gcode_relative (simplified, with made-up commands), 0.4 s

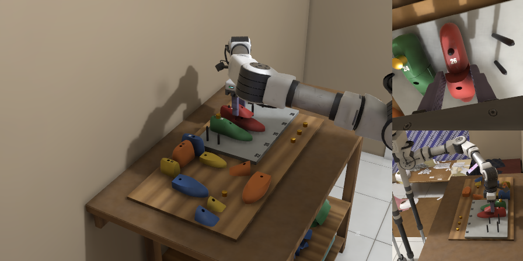R 773 -275 86, -1 2 -100, -6 -100 -2, 39. Base. Camera 199 1065 928, 41 -74 -54, -89 -46 -4

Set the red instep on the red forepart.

G91 G1 X0.3 Y-0.1 Z-17.7 A0.0 B0.0 C0.0 S28.6
